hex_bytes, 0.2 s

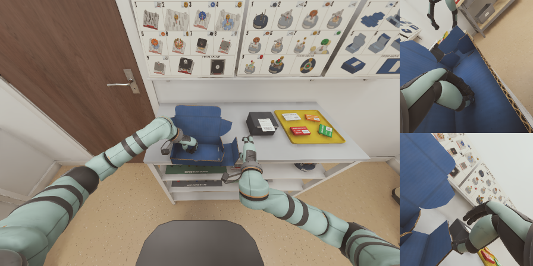R 175 447 307, 9 72 69, 23 -69 69, 46, tips 13 10 104, 18 68 106, 3 68 105. L -43 535 343, 0 100 0, -98 0 -19, 0, tips 13 -35 103, 17 -43 104, 3 -44 104. Base. Head 0 45. Camera 549, 0 76 65, 100 0 0

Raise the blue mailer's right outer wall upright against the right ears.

6C37C48818299847E56C18008008008008008008008008008027FB7FF800800800FF2800800800800800800800800800800800800800800
